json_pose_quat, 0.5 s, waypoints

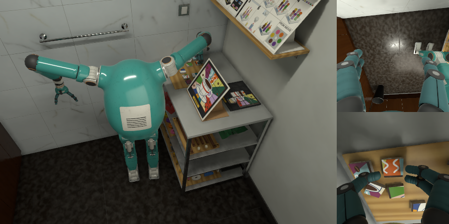R 477 -558 894, 0 0 -100, -100 -5 0, 47, tips 0 -33 130, 12 32 130, -12 31 131. L 223 520 811, 0 0 -100, 0 -100 0, 126, tips 0 75 145, 12 -74 147, -12 -74 147. Base. Camera -1231 -33 2109, 68 -11 -72, -15 -99 1
{"right": {"position": [0.477, -0.558, 0.894], "rotation": [0.001, -0.726, 0.688, -0.001], "gripper": 0.047, "thumb": [0.000, -0.033, 0.130], "index": [0.012, 0.032, 0.130], "middle": [-0.012, 0.031, 0.131]}, "left": {"position": [0.223, 0.520, 0.811], "rotation": [0.001, 1.000, 0.001, 0.001], "gripper": 0.126, "thumb": [0.000, 0.075, 0.145], "index": [0.012, -0.074, 0.147], "middle": [-0.012, -0.074, 0.147]}, "base": [0.000, 0.000, 0.000]}

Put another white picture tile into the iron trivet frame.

{"right": {"position": [0.476, -0.560, 0.876], "gripper": 0.048, "thumb": [0.000, -0.032, 0.130]}, "left": {"position": [0.223, 0.520, 0.812]}}
